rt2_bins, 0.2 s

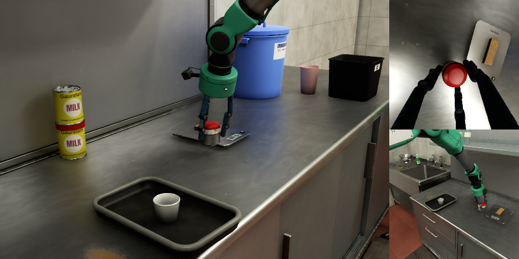R 699 627 78, 31 7 -95, 92 22 32, 65. Camera -496 857 482, 94 -15 -31, -16 -99 -1

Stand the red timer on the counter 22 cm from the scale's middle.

0 128 116 127 128 129 133 137
